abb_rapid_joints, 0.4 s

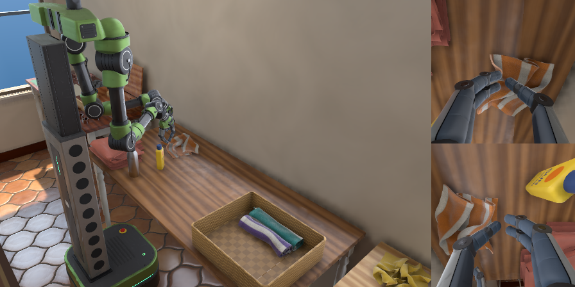R joints -33 -9 109 -23 -66 -145, 428 -46 924, 1 -1 -100, -100 0 -1, 6, tips 0 -12 146, 12 11 146, -12 11 146. L joints -19 1 98 -14 -60 -158, 520 96 918, 1 0 -100, 100 0 1, 6, tips 0 12 145, 12 -11 147, -12 -11 147. Torso joints 757. Base. Camera -562 -1626 1920, 57 66 -48, 76 -65 1
T_ROB_R: MoveAbsJ [-32.8,-8.6,108.9,-22.9,-66.2,-144.7], vmax, fine, tool0;
T_ROB_R: g_MoveTo 5.8;
T_ROB_R: Set_thumb [0.0,-12.0,145.5];
T_ROB_R: Set_index [11.5,10.7,146.4];
T_ROB_R: Set_middle [-11.5,11.0,146.3];
T_ROB_L: MoveAbsJ [-19.0,0.6,98.4,-14.2,-60.5,-158.1], vmax, fine, tool0;
T_ROB_L: g_MoveTo 5.6;
T_ROB_L: Set_thumb [0.0,11.9,145.4];
T_ROB_L: Set_index [11.5,-10.8,146.7];
T_ROB_L: Set_middle [-11.5,-11.0,146.6];
Set_torso [757.3];
Set_base [0.0,0.0,0.0];

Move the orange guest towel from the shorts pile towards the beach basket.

T_ROB_R: MoveAbsJ [-32.9,-8.5,100.2,-24.3,-58.7,-140.7], vmax, fine, tool0;
T_ROB_R: g_MoveTo 6.2;
T_ROB_R: Set_thumb [0.0,-12.3,145.6];
T_ROB_R: Set_index [11.5,11.0,146.5];
T_ROB_R: Set_middle [-11.5,11.4,146.5];
T_ROB_L: MoveAbsJ [-17.9,2.7,88.3,-14.3,-53.1,-157.2], vmax, fine, tool0;
T_ROB_L: g_MoveTo 6.0;
T_ROB_L: Set_thumb [0.0,12.5,145.3];
T_ROB_L: Set_index [11.5,-11.1,146.8];
T_ROB_L: Set_middle [-11.5,-10.9,146.7];
Set_base [0.0,-0.2,0.0];
